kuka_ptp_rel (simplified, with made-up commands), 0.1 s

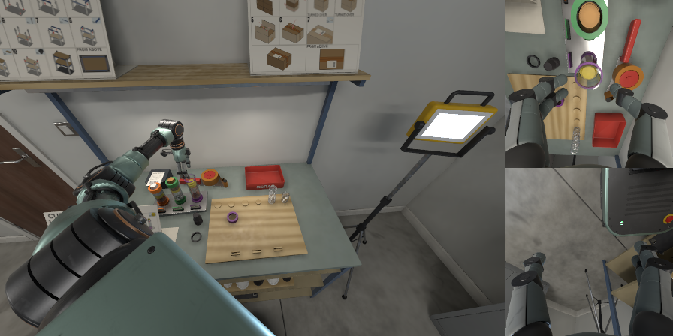R joints -25 3 45 1 -12 -87, 74 -278 625, 14 -4 -99, 5 100 -4, 126, tips 0 -75 146, 12 74 147, -12 74 147. L joints 12 64 69 62 -93 -159, 420 655 1101, 0 0 -100, 76 65 0, 62, tips 0 40 145, 12 -39 146, -12 -39 147. Torso joints 915. Base. Head 35 43. Camera 119 50 1682, 60 42 -69, 57 -82 0

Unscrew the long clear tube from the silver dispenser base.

L: PTP_REL {A1 0.04, A2 -0.22, A3 -0.15, A4 -0.23, A5 0.11, A6 -0.09}
L: GRIP(62.7)
